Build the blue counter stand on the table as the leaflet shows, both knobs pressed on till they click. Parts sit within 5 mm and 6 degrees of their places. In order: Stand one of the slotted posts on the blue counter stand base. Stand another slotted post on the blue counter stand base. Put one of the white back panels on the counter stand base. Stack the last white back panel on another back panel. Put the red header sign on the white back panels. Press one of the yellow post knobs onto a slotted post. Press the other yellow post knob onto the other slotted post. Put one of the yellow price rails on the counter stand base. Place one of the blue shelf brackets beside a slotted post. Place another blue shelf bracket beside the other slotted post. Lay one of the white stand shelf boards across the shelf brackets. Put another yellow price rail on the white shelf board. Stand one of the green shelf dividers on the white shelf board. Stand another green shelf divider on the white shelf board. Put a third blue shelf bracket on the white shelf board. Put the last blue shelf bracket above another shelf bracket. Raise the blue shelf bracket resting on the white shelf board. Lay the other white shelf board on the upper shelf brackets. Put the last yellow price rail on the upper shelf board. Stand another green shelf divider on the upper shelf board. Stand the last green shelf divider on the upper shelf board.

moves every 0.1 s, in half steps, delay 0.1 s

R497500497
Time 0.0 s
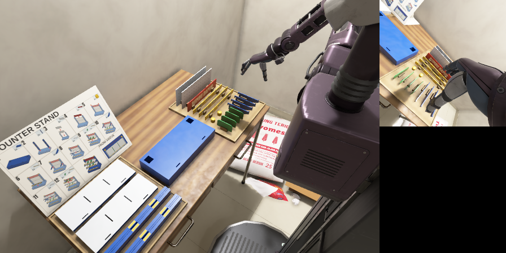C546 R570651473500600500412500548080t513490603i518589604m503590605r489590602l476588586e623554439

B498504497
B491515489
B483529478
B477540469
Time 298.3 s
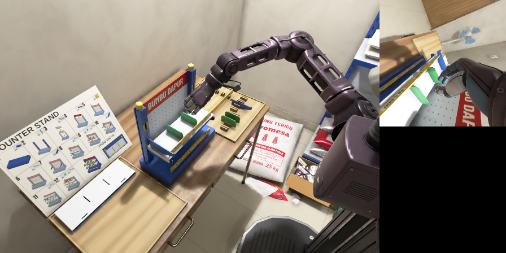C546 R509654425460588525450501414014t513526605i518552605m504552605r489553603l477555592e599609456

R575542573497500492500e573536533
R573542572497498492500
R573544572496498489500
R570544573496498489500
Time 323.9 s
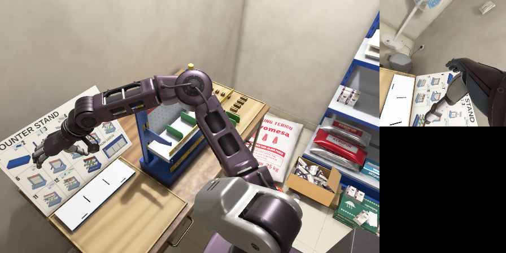C546 R414647360484598515407491465080t512475595i518602596m503602597r489602594l476599577e505594373

R527556536490538498500m500502499e517512516
R519562531492540499500e506520516
R514566526492540499500e499528517
R509568519492540499500e492540518
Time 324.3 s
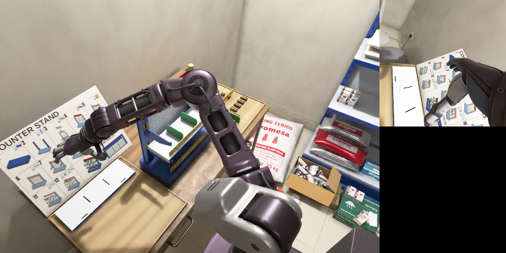C546 R419659368489599512401490492080t513474594i518604594m504605595r489606593l475601575e509596377

R507572514492540499500e488554521
R501574512492540499500e484568521
R499578508492540499500e479574517
R494584504492542499500
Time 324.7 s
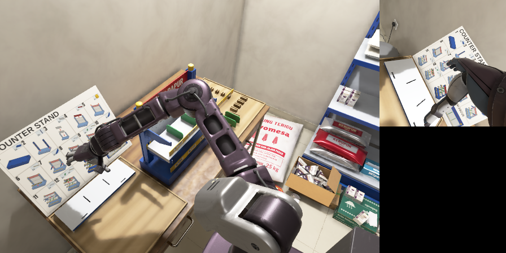C546 R420674371494599508402492520080t513474594i518604594m504605595r489606593l475601574e507607381

R490584498492540499500
R485586493491538500500
R484586491491538500500
R484576491494530499500
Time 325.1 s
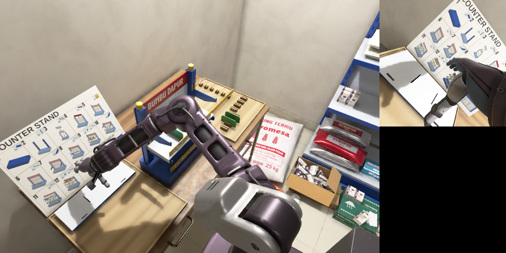C546 R418692371496600503412495547080t513474594i518604594m504605595r489606593l475601574e500620380

R487558490496522498500e464536477
R493538492
R498520495500504500500
R501510498
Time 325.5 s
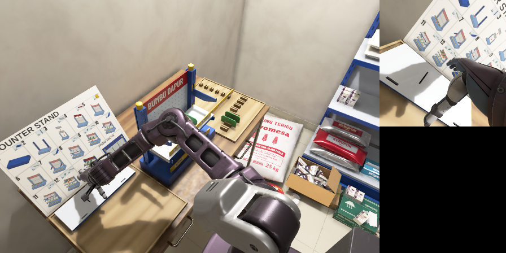C546 R416703370497600501419497558080t513474594i518604594m504605595r489606593l475601574e493628377

R501506498
R499504497
hold
hold
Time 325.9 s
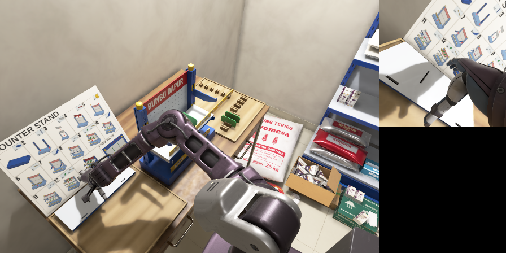C546 R416704370497600501419497559080t513474594i518604594m504605595r489606593l475601574e493630376

R501498498
hold
hold
hold
R500498500
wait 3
R502514496498502499500
R502528495497502497500
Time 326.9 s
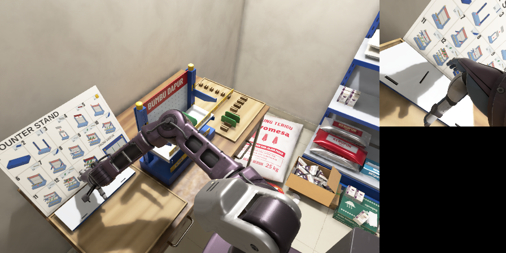C546 R415704370497600501419497559080t513474594i518604594m504605595r489606593l475601574e493630376

R502534495
R502528496
R502520496
R502512496
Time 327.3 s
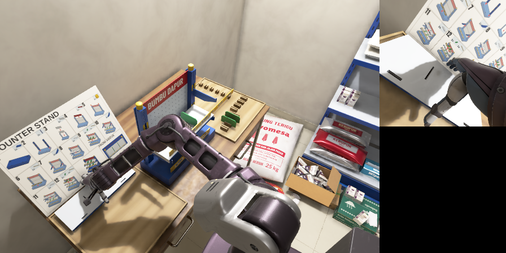C546 R416711370499600500419499559080t513474594i518604594m504605595r489606593l475601574e492634376

R504508495
R508506493
R509506491
R508504493
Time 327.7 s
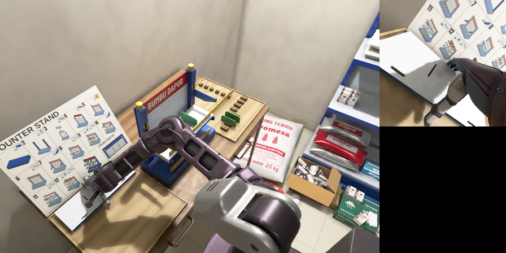C546 R417713369499600500420499559080t513474594i518605594m504605595r489606593l475601574e492635376

R505504494
hold
R502500496
hold
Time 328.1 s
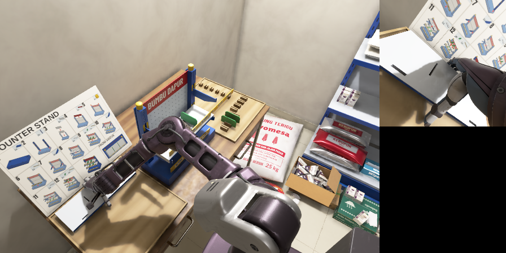C546 R418713368499600500420499559080t513474594i518605593m504605595r489606593l475601574e492636376

Ri500498501
hold
Rt500501501i499500500m500497502r500495503l501498502
Rt500504503m500495503r500493504l501495504
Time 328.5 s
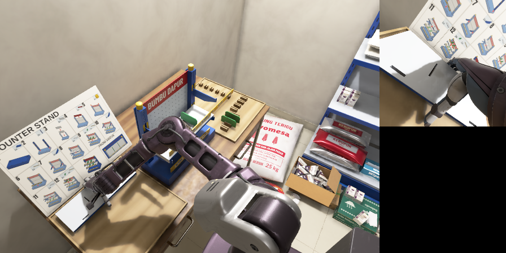C546 R418713368499600500419499559080t513474594i518604594m504605595r489606593l475601575e492636376

Rt500504503i500501499m500495503r500493504l501495504
Rt500504503m500495504r500499500l500496504
Rm500496503
Rt500502501i500502499
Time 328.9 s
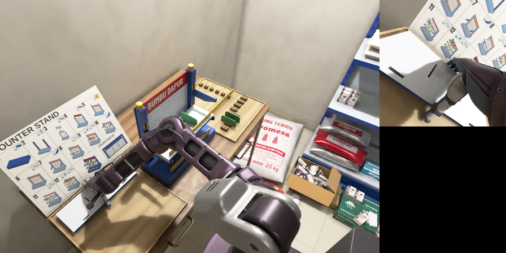C546 R418713368499600500419499559080t513478597i518605593m504600600r489601596l476596579e492636376

Rt500502501m500500499
Rt500503501
Rt500507502i500496502m500496501
Rt501519506i500490505m500492503r500498501
Rt502532507i500485507m500488503r500496502
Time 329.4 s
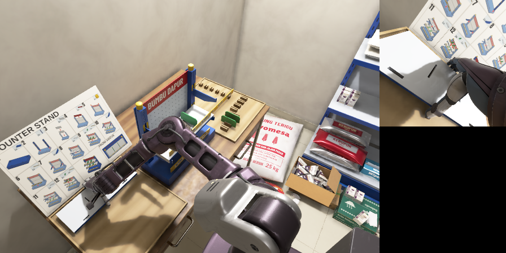C546 R418713368499600500419499559080t513482599i518605594m504599600r489602595l476595581e492636376

Ri500487505m500487503
Rt501528505i499488505m500484503r500496502l500499501
hold
Rt500527505
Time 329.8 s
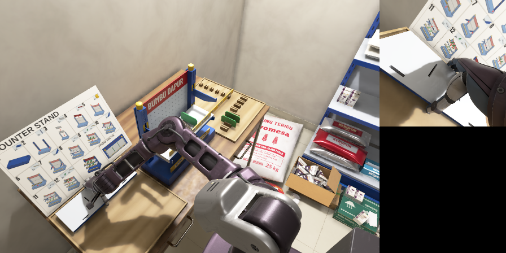C546 R418713368499600500419499559080t514488601i517600596m503599600r489600596l476595581e492636376

Rr501496502
hold
Rt498526504i500488505r501496502
R501498498
R501496498
R501490498
R502486496t498526504m501484503r500495502
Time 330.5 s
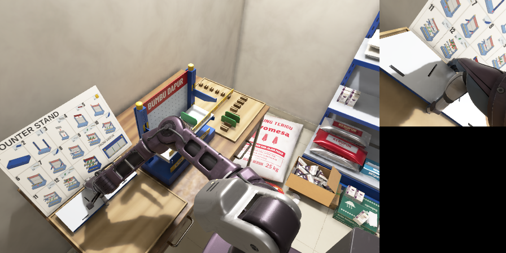C546 R418713368499600500420499559080t513488601i517600596m503599600r489600596l476594581e492636376

R502482496e498482499
R504482495e499482502
R502484495
hold
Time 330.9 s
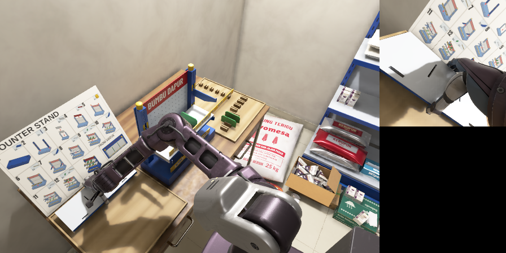C546 R418710368499600500419499559080t513487601i517600597m503599600r489599596l476594581e493633376

hold
hold
R501486498
R501474498
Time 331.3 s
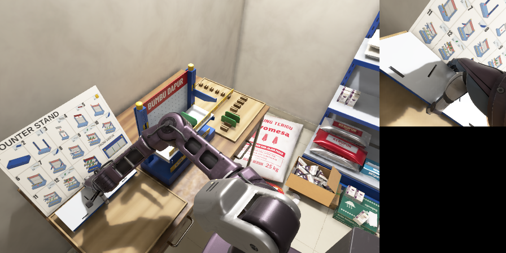C546 R418710368499600500419499559080t512487601i517599597m503599600r489599596l476594581e493632376

R501462498
R502456496
R506442492
R515432482t498525504i501488504m501484503
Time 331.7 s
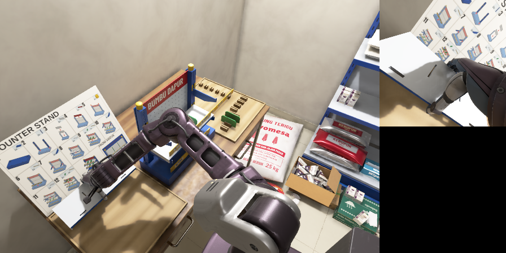C546 R418703368499600500420499559080t512487601i517599597m503599600r489599596l476594581e494629377

R526416472e521442507
R535406465e527434508
R541402462e531432505
R549402460499502497500e535436505
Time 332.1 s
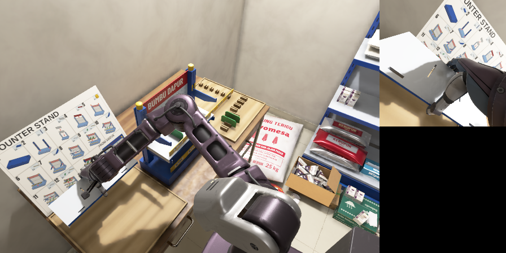C546 R424685362498600500420499559080t512486601i518598597m504598601r490599597l476594581e499618379

R555402461e540436503
R558406465e545440503
R565410468e554440502
R572414476t500526505i499490504r500495502e563430497
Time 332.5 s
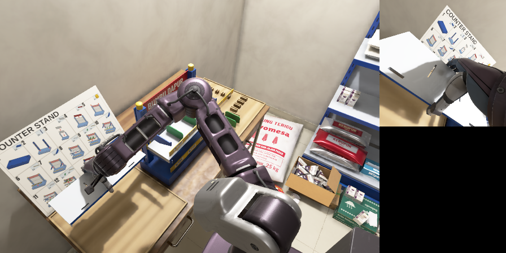C546 R435666355499600499420500560080t511486600i518598597m504598601r490599597l476594581e507605380

R582420489e579438500
R588428505501498498500e595448503
R594442525e610466510
R594454540e619492519
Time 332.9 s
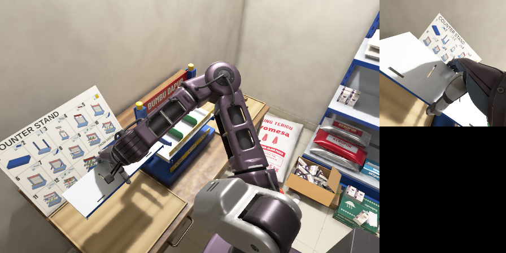C546 R452651355499600500419499559080t512486600i518598597m504598601r490598597l476594581e522593380

R591468556500500500500e624526527
R585480569t501526505e621552528
R578486579502500501500e616568524
R574490584
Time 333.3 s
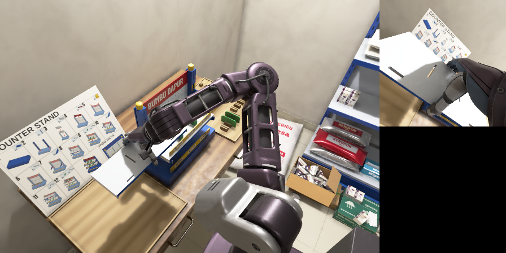C546 R470645367499600500419499559080t513486600i518598597m504597601r489598597l476594581e547597385

R571494587
R566496591
R563496594502498501500
R558496594
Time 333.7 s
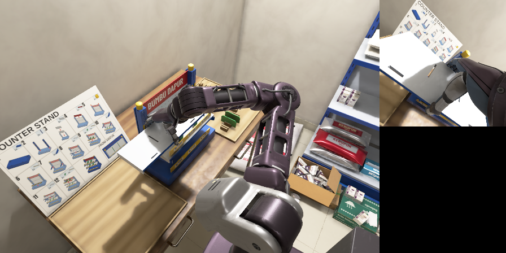C546 R484644386498600500419498559080t514486601i517598597m504597601r489598597l476594581e566614388

R555498597
R552500598t498526505
R545506595503500499500
R536512584
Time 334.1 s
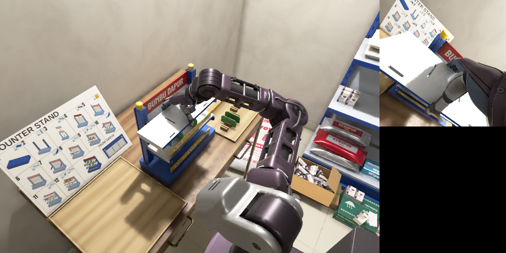C546 R495644405497600500419498558080t514486601i517598597m504597601r489598597l476594581e576628386

R520520564
R504522539502500501500
R496520518
R495514506
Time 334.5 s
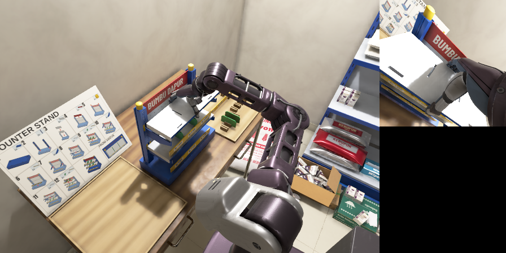C546 R498649417497600501418497558080t513486601i517598597m504597601r489598597l476594581e578631385

R495510502
R496506500
hold
Rt497526505
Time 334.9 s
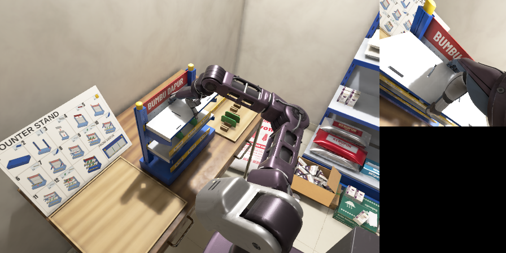C546 R498651418497600501418497558080t513486601i517598597m504597601r489598597l476594581e578632385

R499498497
hold
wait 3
R496500500501500503500
R494502504
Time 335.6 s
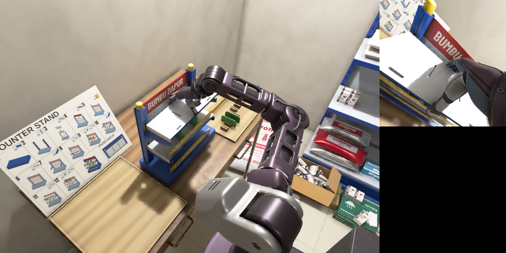C546 R498651418497600501418497558080t512486600i517598597m504597601r489598597l476594581e578632385

R494504504
R493506501
R494508499t499526505i500491503m501485503r499496502
R496510498
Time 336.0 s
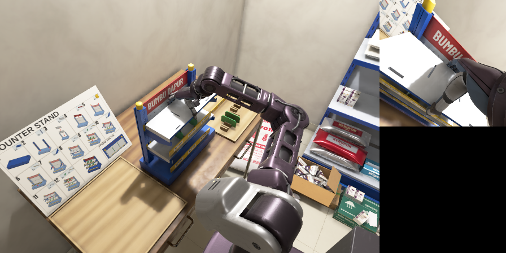C546 R496653419496600502418496558080t512486600i517598597m504597601r489598597l476594581e578632385

R498510499
R498510499t500525505r500495502
R498508499
R499508497
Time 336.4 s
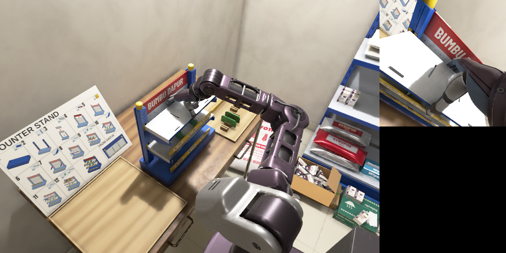C546 R496655420496600502418496558080t512486600i517598597m504597601r489598597l476594581e578632385

hold
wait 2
R498498499t499524505i500492503m500487502
R498496499t499509503i500497502m500495502r500498501
R497492501t500499500i500501500m500501500r500501500
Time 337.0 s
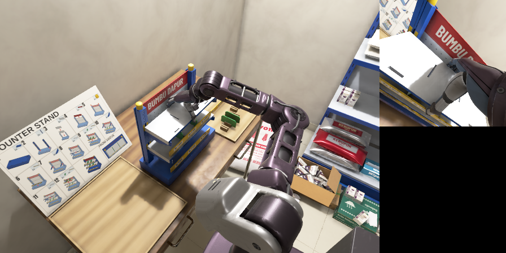C546 R496656420495600502418495558080t513486600i518598597m504597601r489598597l476594581e578632385

R496488500t500497499i500503498m500503498r500503498l500503498
R496476498t500498499
R498468499i500501498
R498476499t498500499i500497501
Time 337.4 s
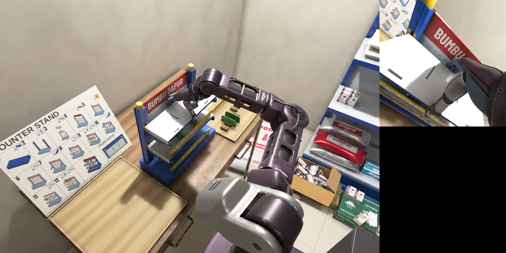C546 R495654420496600502418495558080t513482599i518601596m503600600r489600596l476595580e577631385

Rt499496498i500497503m500502498r500501499l500504496
Rt500496497i500500502m500502498r500502499
Rt500496498i500502501
Rt501497498i500502499
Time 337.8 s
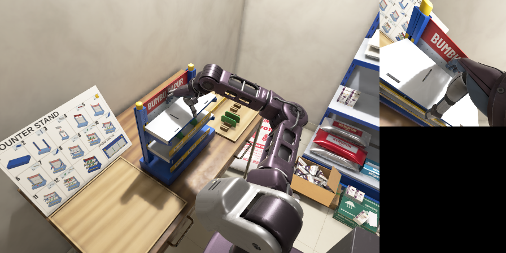C546 R495651420496600502418496558080t512480598i518599597m503602598r489602595l477597579e576630386

hold
Ri500501499
R499500497
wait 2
R511492490t500507505i500490507m500488507r501488507l500489508
R523484482503498499500t500512507i500489507
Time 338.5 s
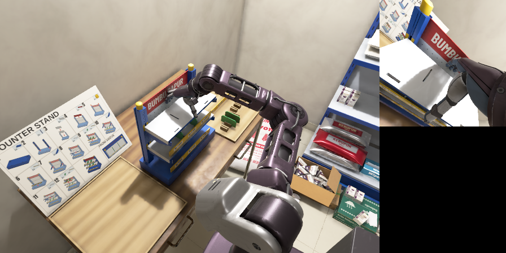C546 R495651420496600502418496558080t513477596i518601596m503602598r489603595l477598578e576630386

R523480482i500486507m500488506r500488506l500489508
R517482486501498498500t500508504i500485504m500488503r500488502l500490505
R511486490t500509503m500489501r500489501l500490504
R510486492t500512502i500490501m500487500r500487500l500491503
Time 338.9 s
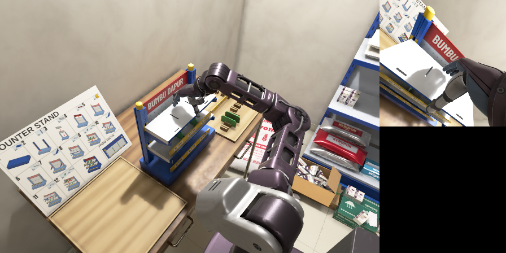C546 R500647417496600503418496557080t513489603i518584605m503586605r489585602l477581589e579632385

R511486490501498498500t500510501i500488500m500488500r500487500l500489502
R511486490t500512500i500489500m500488500r500488500l500486501
R511486490t500511500i500489500m500488500r500488500l500487500
R509484491501500498500t500511500i500489500m500488500r500488500l500489500
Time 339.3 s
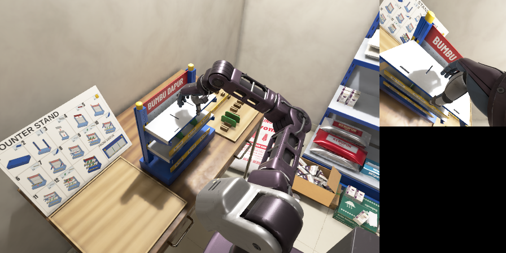C546 R502645415497600503417496556054t513503605i517570605m504570605r490570602l477565592e580633384

R507484490502498496500t500511500i500488500m500488500r500488500l500496500e506484496
R502484490t500510500i500487500m500488500r500489500l500495500
R501482492503498499500t500511500i500494500m500495500r500495500l500496500
R501484492502498496500t500511500i500495500m500495500r500496500
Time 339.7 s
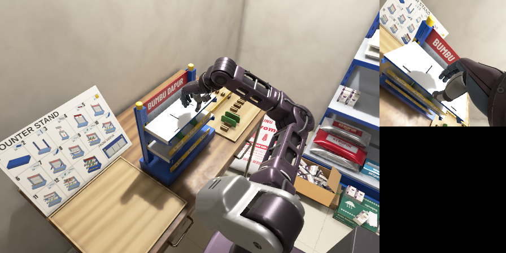C546 R504642414498600504417497555027t513516605i517556606m504556605r490556602l477557592e581630383

R501486494502498496500t500507498i500494498m500497499
R498492495t500503500i500498500m500498500e499490497
Rt501508498i500495499m500498499e502492496
Rt502519494i500491497m500495498
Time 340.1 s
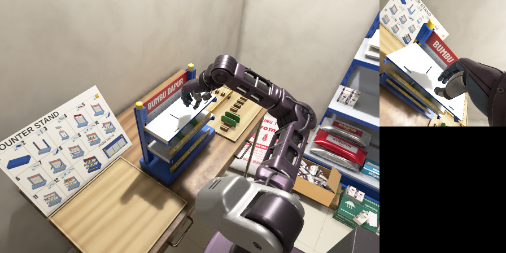C546 R504640413500600505416497554015t513524604i517551605m504553605r490553602l477555592e581628383

Rt500501500i500500499m500499500
Ri500505501m500502501
hold
B499496500
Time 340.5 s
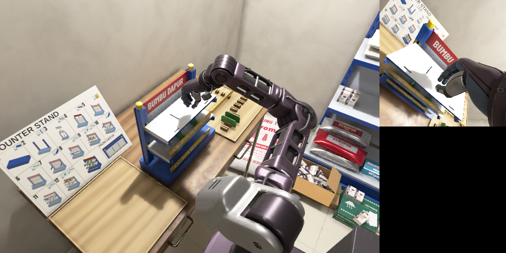C546 R504640413500600505416497554009t513529603i518551605m504552605r490553602l477555592e581627383

B496490500
B493482500
B490474500
B488467500
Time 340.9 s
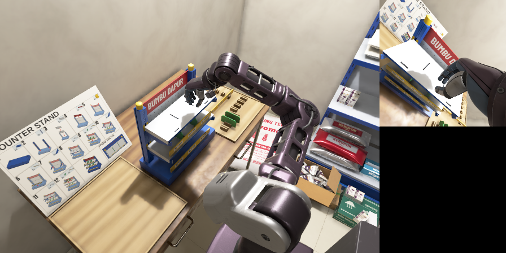C546 R508639416500600505416497554013t513527604i518552605m504553605r490553602l477555592e585627386

B486461500
B484455500
B482450500
B480446500
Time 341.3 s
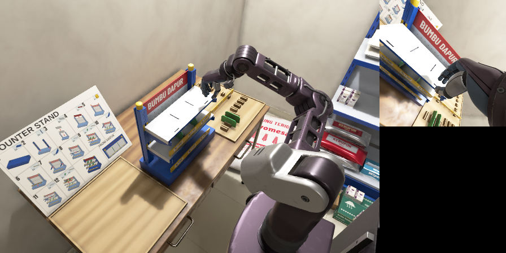C546 R523640428500600505416497554013t513526604i518552605m504553605r490553602l477555592e598627396

B479443500
B478440500
B477438500
B478439500
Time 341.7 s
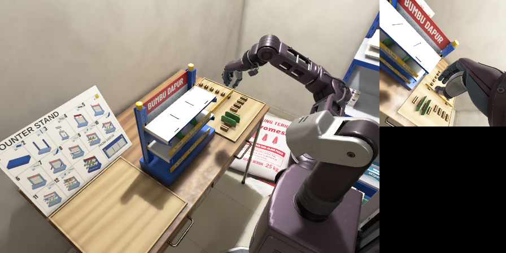C546 R541639443500600505416497554013t513526604i518552605m504553605r490553602l477555592e619627413

B478440499
B479442499
B480445500
B481449500
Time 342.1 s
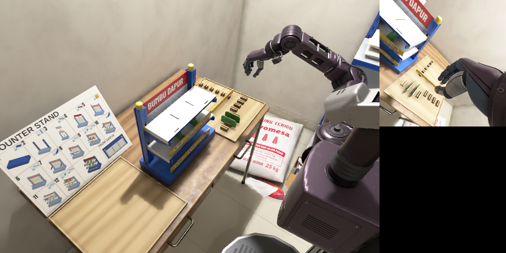C546 R564640460500600505416497554013t513526604i518552605m504553605r490553602l477555592e641627430

B483453500
B485458500
B487464500
B489472500
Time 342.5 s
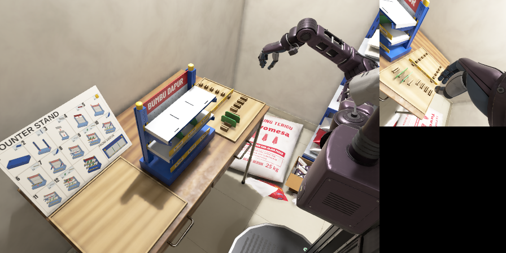C546 R583640475500600505416497554013t513526604i518552605m504553605r490553602l477555592e658627444

B492479500
B495486500
hold
hold
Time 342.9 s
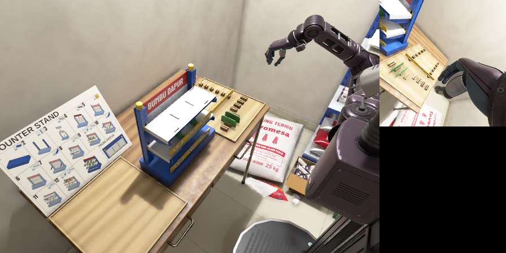C546 R590639481500600505416497554013t513526604i518552605m504553605r490553602l477555592e666627450

hold
hold
hold
R489516506
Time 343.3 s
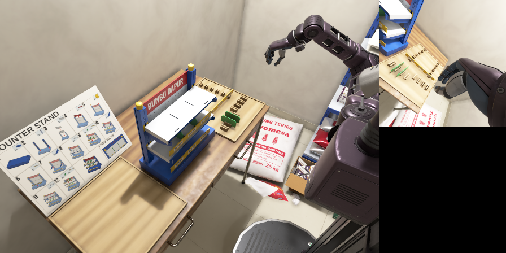C546 R589639480500600505416497554013t513526604i518552605m504553605r490553602l477555592e666627450

R472534509
R454558514
R443574520501498498500
R437582524
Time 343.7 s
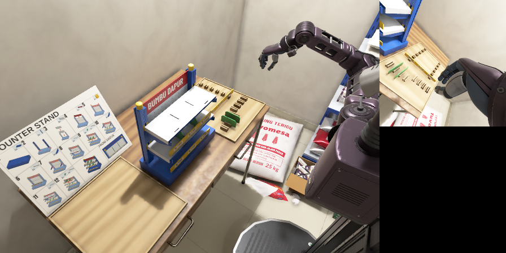C546 R584646482500600505416498554013t513526604i518552605m504553605r490553602l477555592e664628452

R434582525503498499500
R429580525503496497500
R426578524504494495500
R421574524508492493500
